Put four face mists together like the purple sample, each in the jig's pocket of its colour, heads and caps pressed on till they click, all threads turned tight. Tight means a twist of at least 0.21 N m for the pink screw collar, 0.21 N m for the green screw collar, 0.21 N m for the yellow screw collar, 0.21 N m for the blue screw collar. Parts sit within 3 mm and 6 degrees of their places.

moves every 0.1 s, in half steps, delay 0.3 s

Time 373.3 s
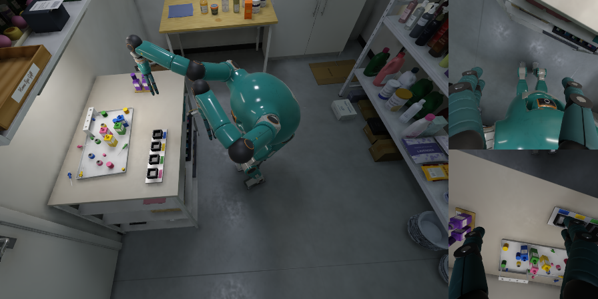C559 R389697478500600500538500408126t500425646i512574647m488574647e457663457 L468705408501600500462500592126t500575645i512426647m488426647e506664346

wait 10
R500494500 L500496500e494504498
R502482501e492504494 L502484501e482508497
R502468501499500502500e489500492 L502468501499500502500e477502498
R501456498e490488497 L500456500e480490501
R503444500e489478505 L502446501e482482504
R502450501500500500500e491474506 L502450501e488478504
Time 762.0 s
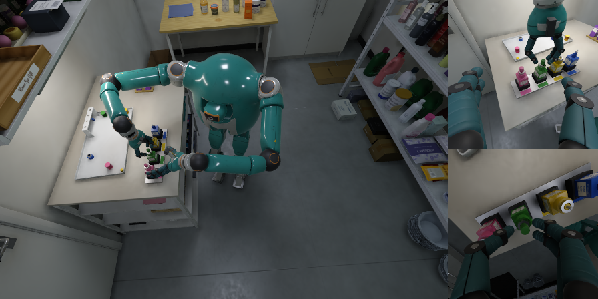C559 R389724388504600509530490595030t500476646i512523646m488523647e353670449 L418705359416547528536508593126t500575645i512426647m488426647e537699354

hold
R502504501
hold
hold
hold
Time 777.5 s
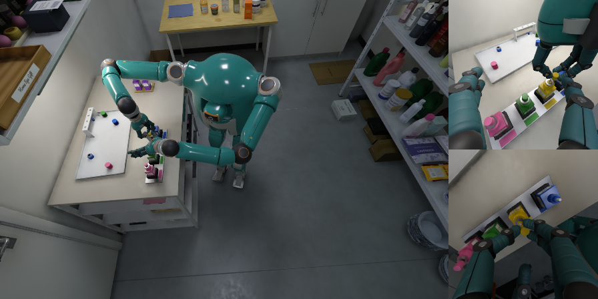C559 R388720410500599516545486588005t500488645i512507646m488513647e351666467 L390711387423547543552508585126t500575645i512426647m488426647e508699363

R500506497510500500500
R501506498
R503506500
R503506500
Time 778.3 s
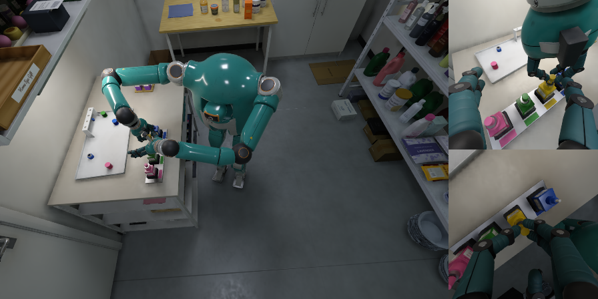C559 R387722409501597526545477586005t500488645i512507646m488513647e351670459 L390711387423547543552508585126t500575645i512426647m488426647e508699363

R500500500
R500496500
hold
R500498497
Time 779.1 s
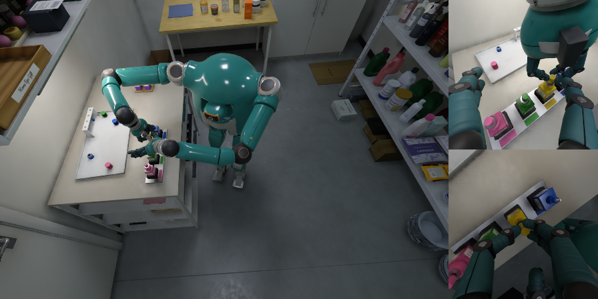C559 R387722409501597526545477586005t500488645i512507646m488513647e351671459 L390711387423547543552508585126t500575645i512426647m488426647e508699363

R498500499490500497500
R499500502491500499500
hold
hold
R500504500
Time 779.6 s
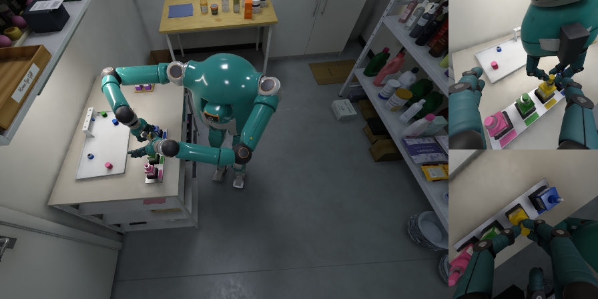C559 R387722409502598520545481587005t500488645i512507646m488513647e351669462 L390711387423547543552508585126t500575645i512426647m488426647e508699363

R500506500
hold
R500504500
hold
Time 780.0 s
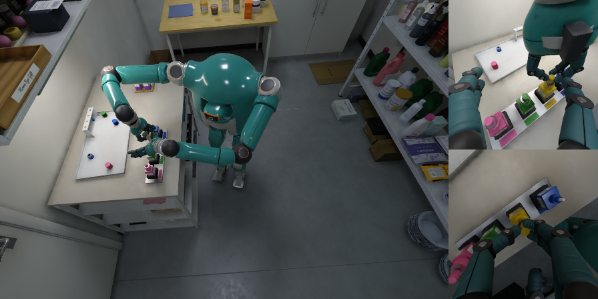C559 R387722409502598520545481587005t500488645i512507646m488513647e351669462 L390711387423547543552508585126t500575645i512426647m488426647e508699363

hold
hold
L489512505
R500500500 L477524508
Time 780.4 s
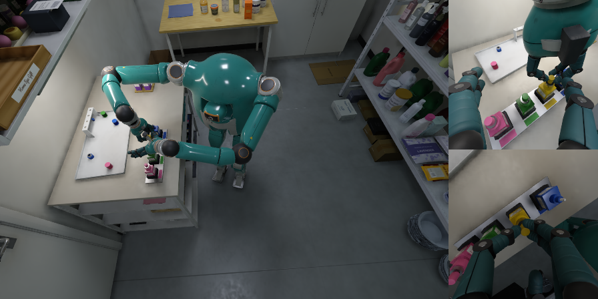C559 R387723409502598520545481587005t500488645i512507646m488513647e351669462 L390711387423547543552508585126t500575645i512426647m488426647e508699363

L471528514
L470526515
L471522514
L474516513
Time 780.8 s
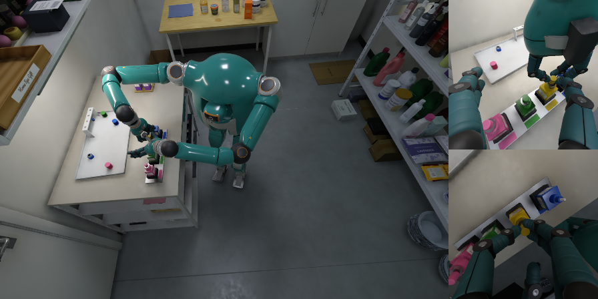C559 R387723409502598520545481587005t500488645i512507646m488513647e351669462 L387714388423547543552508585126t500575645i512426647m488426647e504700366

L484508508
hold
hold
hold
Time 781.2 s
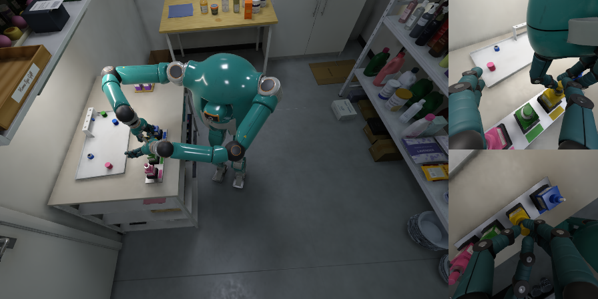C559 R387722409502598520545481587005t500488645i512507646m488513647e351669462 L381719391423547543552508585126t500575645i512426647m488426647e499701369

R499500502 L498504503
L497508505
L497510505
L499510502
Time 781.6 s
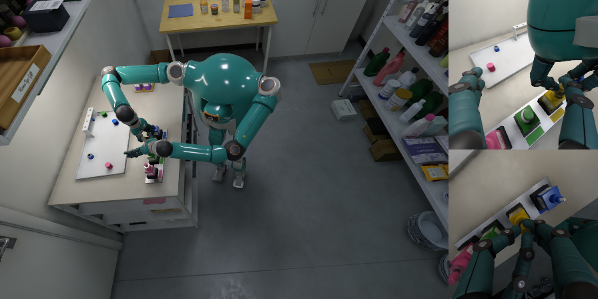C559 R387722409502598520545481587005t500488645i512507646m488513647e351669462 L381719392423547543552508585126t500575645i512426647m488426647e499701369

R499502502 L500512500
L500514500
R498504499 L499516502
R498504499 L499518502
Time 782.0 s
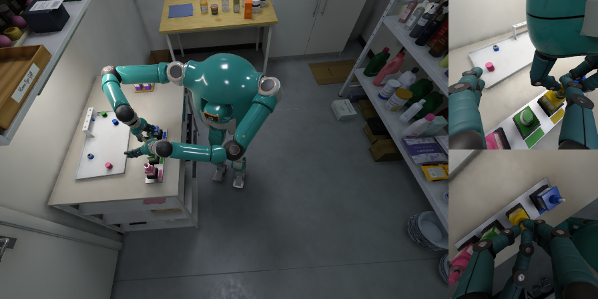C559 R387722409502598520545481587005t500488645i512507646m488513647e351669463 L381721392423547543552508585126t500575645i512426647m488426647e499702370

Lt500501500
hold
hold
hold
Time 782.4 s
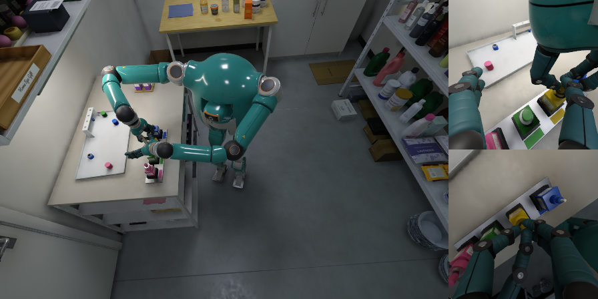C559 R387723409502598520545481587005t500488645i512508647m488513647e351669463 L381722392423546544552506585126t500575645i512426647m488426647e499703370

R500502500 L500516500
L500520500
R498504499 L500522500
L498524499
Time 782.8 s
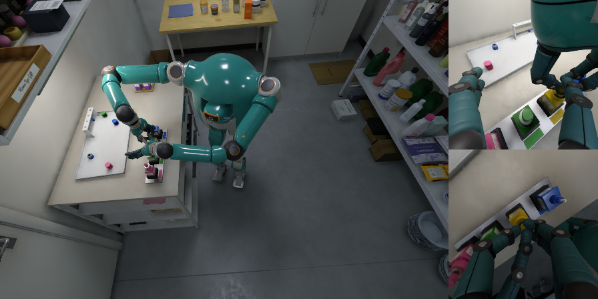C559 R387723409502598520545481587005t500489645i512508647m488513647e351669463 L381722392423546544552505585126t500575646i512426647m488426647e499703370

R498500499 L498522499
L500524500
hold
R498500499 Lt500499501
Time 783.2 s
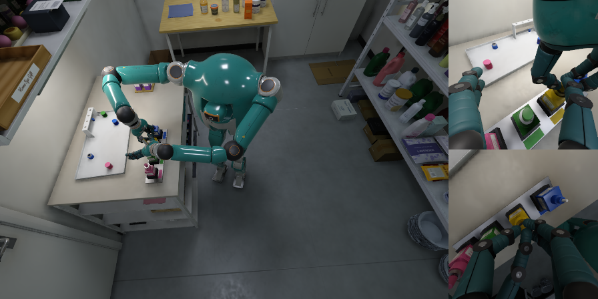C559 R387724409502598520545481587005t500488645i512508647m488513647e351670463 L380723392423546545552504585126t500576645i512426647m488426647e499704371

L500522500
Lt500498501
Rt500502499i500498499m500496498 L500518500
Rt500501500i500499500m500499500 L502502501
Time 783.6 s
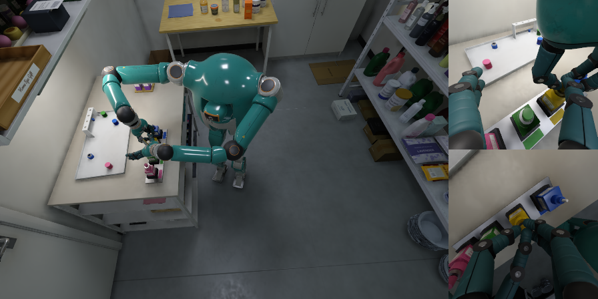C559 R387724409502598520545481587005t500489645i512508647m488513647e351670463 L381724392423546545552503585126t500576646i512426647m488426647e499705371

Rt500499500i500501500m500501500 L506482499
Rt500498500i500502500m500502500 L517468493t500499500
Rt500496500i500504500m500503500 L533460482
Rt500495500i500505500m500504500 L558458467t500501499
Rt500490501i500514500m500511500 L577458457
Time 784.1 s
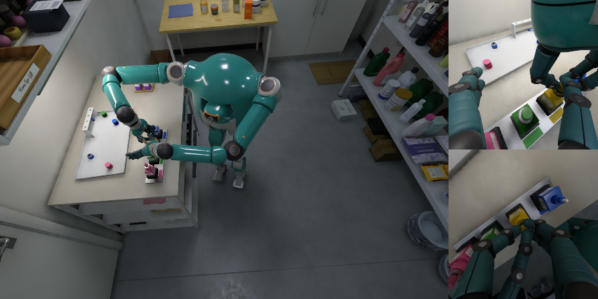C559 R387724409502598520545481587007t500488645i512509647m488515647e351670463 L382721392424547544552506585126t500574646i512426647m488426647e501702369

Ri500512500m500508500 L590464449
Rt500494500m500504500 L595470445
Ri500503500 L597474446
L597476446
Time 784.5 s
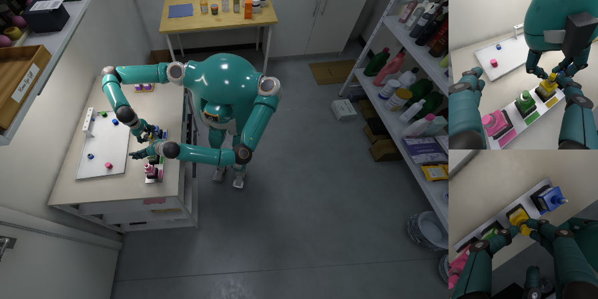C559 R387724409502598520545481587023t500480646i512518647m488522647e351670463 L395712384423547543552508585126t500575645i512426647m488426647e515700360

L597476446
L598474445
L595474445
L594476447
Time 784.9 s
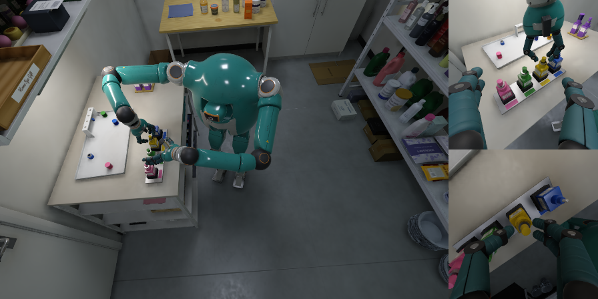C559 R387724409502598520545481587030t500476645i512523647m488524647e351670463 L420706371423547543552508585126t500575645i512426647m488426647e535700355

L593478448
L587478449
L571482459
L552486471
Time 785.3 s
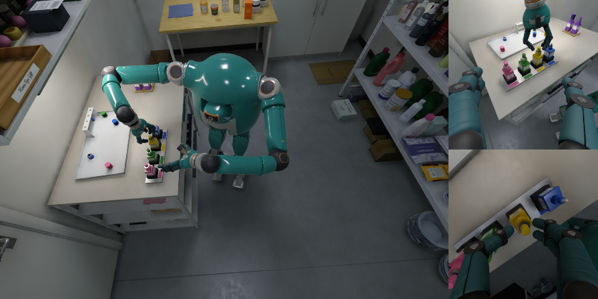C559 R387724409502598520545481587030t500476645i512523647m488524647e351670463 L441700359423547543552508585126t500575645i512426647m488426647e552699355

L526494484
L506498495
hold
hold
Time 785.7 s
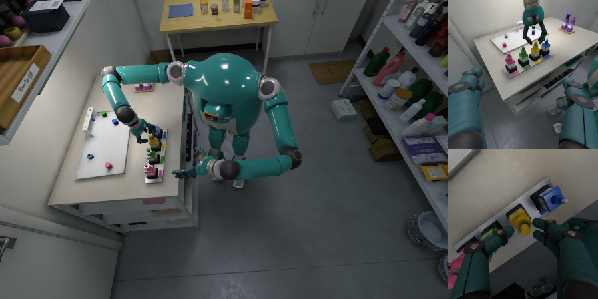C559 R387724409502598520545481587030t500476645i512523647m488524647e351670463 L453697353423547543552508585126t500575645i512426647m488426647e560697356

hold
R496478499t500498500i500502500m500501500
R486460495
R464466485497502500500
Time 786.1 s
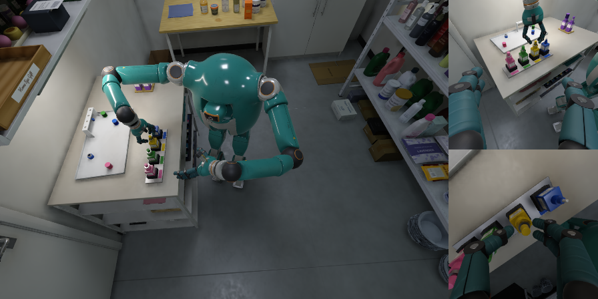C559 R387724409502598520545481587030t500476645i512523647m488524647e351670463 L453697353423547543552507585126t500575645i512426647m488426647e560697356

R441488473497502500500
R415516461494500501500
R396540456489498502500
R386552453486500502500
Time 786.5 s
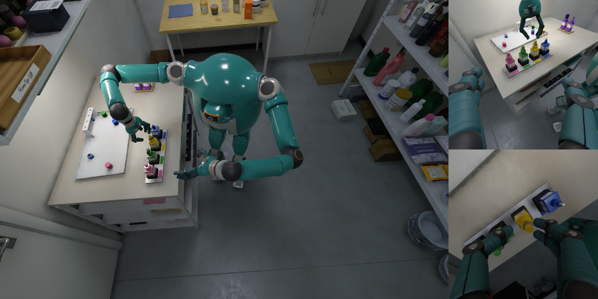C559 R380718406502598519546482587033t500474645i512525647m488525647e351668463 L453697353423547543552507585126t500575645i512426647m488426647e560697356

R383554451486500502500
R382554448487500505500
R384552449487500505500
R391550452488500504500
